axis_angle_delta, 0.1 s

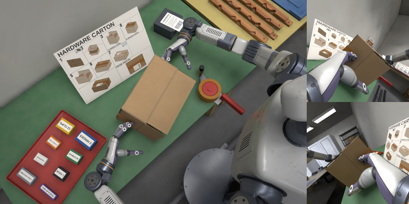R 458 -253 979, -52 81 -27, 74 58 33, 96, tips 15 -12 123, 21 107 124, 5 106 125, -13 109 121, -28 104 102. L 480 111 978, -61 -74 -27, -67 67 -32, 96, tips 15 12 123, 20 -107 123, 4 -106 125, -12 -110 121, -28 -103 103. Base. Camera 295 324 2030, 17 -34 -93, -90 -43 0

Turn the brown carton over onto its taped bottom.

right position: -0.5 1.0 0.9; rotation: 0.09 1.00 -0.01 13.7; thumb: 0.0 0.1 0.0; index: 0.1 0.9 -0.4; middle: -0.1 0.8 -0.1; ring: 0.1 -0.2 0.1; little: 0.0 -0.1 0.1
left position: -0.9 -1.0 1.0; rotation: -0.02 1.00 0.09 13.4; thumb: 0.0 0.0 0.0; index: 0.2 -0.4 -0.2; middle: 0.0 -0.9 -0.1; ring: 0.0 -0.1 -0.1; little: 0.0 -0.2 0.0
base: 0.0 0.0 0.0
